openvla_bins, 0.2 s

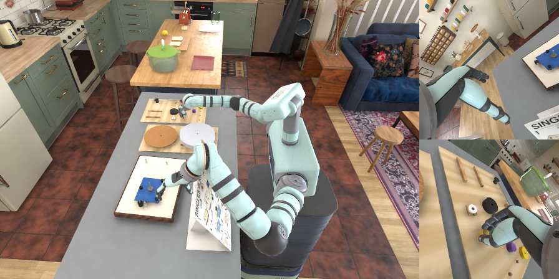R -182 -157 1724, -1 73 68, -52 -59 63, 12, tips 13 26 105, 20 49 106, 6 52 105. L -112 178 837, -1 73 68, 99 -10 12, 81, tips 13 10 103, 18 -89 104, 3 -90 105. Base. Camera 1089, 1 -74 -68

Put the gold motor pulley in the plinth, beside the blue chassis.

128 115 114 128 122 122 0 128 128 128 128 128 128 128 128 128 128 128 128 128 128 128 255 128 128 128 128 128 128 128 128 128 128 128 128
